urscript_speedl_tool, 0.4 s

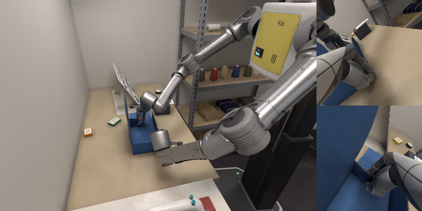R -122 657 888, -14 98 -13, -22 10 97, 5, tips 17 43 133, 24 67 137, 6 61 134, -11 52 130. L 13 678 684, -1 99 14, 9 14 -99, 5, tips 19 -51 130, 26 -55 135, 5 -89 137, -12 -67 132. Base. Camera 700, 0 51 86, 100 0 0

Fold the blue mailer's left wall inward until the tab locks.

speedl(in_tool([0.000, 0.001, -0.092, 0.00, 0.00, 0.00]), a=5) # right
rq_move(187) # right
set_thumb([-0.003, -0.024, 0.001]) # right
set_index([0.001, 0.009, -0.004]) # right
set_middle([0.000, 0.021, 0.002]) # right
set_ring([0.000, 0.041, 0.004]) # right
speedl(in_tool([0.000, 0.000, 0.001, 0.00, 0.00, 0.00]), a=5) # left
rq_move(255) # left
set_thumb([0.000, 0.000, 0.000]) # left
set_index([-0.001, 0.003, -0.002]) # left
set_middle([0.000, 0.000, 0.000]) # left
set_ring([0.000, 0.000, 0.000]) # left
set_base([0.000, 0.000, 0.000])
